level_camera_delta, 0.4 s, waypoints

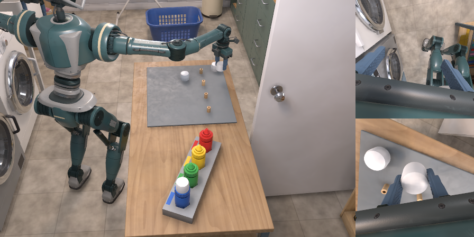R 234 1124 1640, 1 100 -2, 62 -2 -79, 46. L -805 940 1896, 0 100 1, 95 0 -32, 110. Base. Camera 2017, 0 68 73, 100 0 0

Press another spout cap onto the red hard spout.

R500500500500500500496 B500500455
